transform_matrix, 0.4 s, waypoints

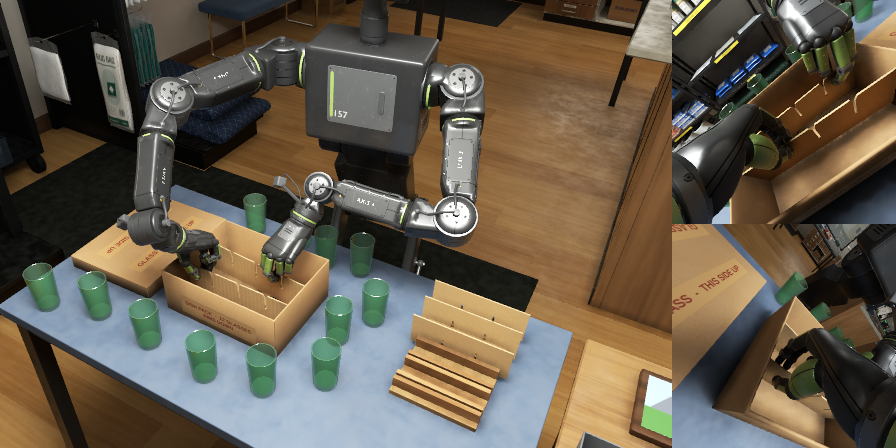R 480 -249 80, -2 14 -99, -98 18 5, 17, tips 15 31 125, 24 63 125, 6 63 125, -10 40 66, -22 39 59. L 438 -88 85, 6 -11 -99, -94 32 -9, 0, tips 16 -39 124, 24 -54 125, 6 -52 125, -10 -42 56, -22 -42 51. Base. Camera 1361 344 981, -77 -24 -60, -32 95 3
right matrix: -0.180 -0.983 -0.021 0.480 -0.974 0.176 0.140 -0.249 -0.134 0.046 -0.990 0.080; gripper: 0.017; thumb: 0.015 0.031 0.125; index: 0.024 0.063 0.125; middle: 0.006 0.063 0.125; ring: -0.010 0.040 0.066; little: -0.022 0.039 0.059
left matrix: -0.327 -0.943 0.059 0.438 -0.941 0.319 -0.108 -0.088 0.083 -0.091 -0.992 0.085; gripper: 0.000; thumb: 0.016 -0.039 0.124; index: 0.024 -0.054 0.125; middle: 0.006 -0.052 0.125; ring: -0.010 -0.042 0.056; little: -0.022 -0.042 0.051
base: 0.000 0.000 0.000

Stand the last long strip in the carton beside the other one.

right matrix: -0.180 -0.983 -0.021 0.481 -0.975 0.175 0.140 -0.250 -0.134 0.046 -0.990 0.080; little: -0.021 0.039 0.059
left matrix: -0.281 -0.957 0.066 0.435 -0.957 0.274 -0.098 -0.086 0.076 -0.091 -0.993 0.083; thumb: 0.016 -0.052 0.119; index: 0.022 -0.049 0.123; middle: 0.006 -0.045 0.122; little: -0.022 -0.042 0.050
